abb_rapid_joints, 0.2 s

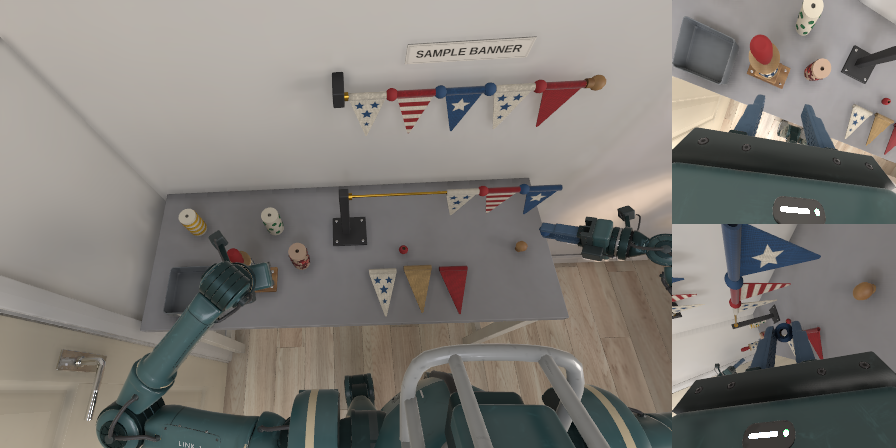R joints 18 82 -18 104 -49 52 21, 471 -318 185, 45 74 -50, -12 -50 -86, 23. L joints 49 82 -20 130 -92 104 53, 364 363 243, 35 6 -94, 19 -98 0, 52. Torso joints 404. Base. Camera 136 146 990, 42 4 -91, -2 -100 -5
T_ROB_R: MoveAbsJ [18.3,82.0,-18.0,103.5,-48.5,52.0,21.4], vmax, fine, tool0;
T_ROB_R: g_MoveTo 22.9;
T_ROB_L: MoveAbsJ [49.2,82.3,-19.8,129.8,-92.1,104.0,52.8], vmax, fine, tool0;
T_ROB_L: g_MoveTo 51.9;
Set_torso [404.4];
Set_base [0.0,0.0,0.0];

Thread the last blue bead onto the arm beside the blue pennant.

T_ROB_R: MoveAbsJ [15.6,81.5,-14.8,95.3,-37.1,56.7,16.6], vmax, fine, tool0;
T_ROB_R: g_MoveTo 0.0;
T_ROB_L: MoveAbsJ [49.3,82.2,-19.8,129.8,-92.1,104.1,52.9], vmax, fine, tool0;
Set_base [-0.1,-0.1,0.0];
